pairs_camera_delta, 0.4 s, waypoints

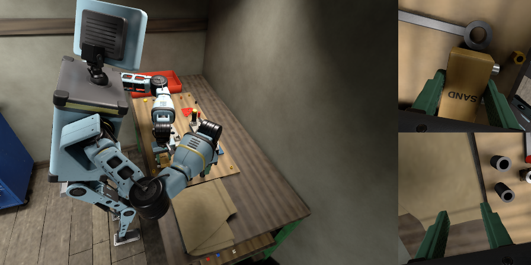R 24 149 886, -8 74 67, -34 -65 68, 41. L -186 141 1094, -9 74 67, -93 18 -32, 49. Base. Camera 903, 9 -74 -67

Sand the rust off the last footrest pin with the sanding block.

R: position x=+1 y=+0 z=+0 rotation rx=+0.2 ry=-0.9 rz=-0.3 | L: position x=-5 y=-5 z=+13 rotation rx=-0.3 ry=+0.0 rz=-0.4 grip=-10 | base forward=+0 left=+0 turn_left=+0.0
